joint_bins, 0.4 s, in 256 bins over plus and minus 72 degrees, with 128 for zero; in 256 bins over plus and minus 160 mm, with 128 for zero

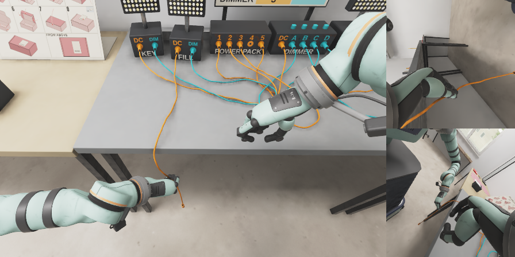R joints 72 66 -29 123 133 -94 10, 441 -124 910, 0 0 -100, 1 100 0, 9, tips 14 24 90, 15 55 92, 5 36 63. L joints 52 57 -66 130 28 -52 8, 456 72 682, 64 0 -77, 0 100 0, 0, tips 10 -38 105, 16 -40 105, 3 -43 106. Torso joints 113. Base. Head 0 34. Camera 243 0 1203, 61 0 -79, 0 -100 0

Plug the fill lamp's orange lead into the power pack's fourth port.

128 128 128 128 128 128 128 28 128 128 128 128 128 128 128 128 128 155 139 128 140 171 119 136 0 128 128 128 128 128 128 128 128 128 128 128 128 128 128 128
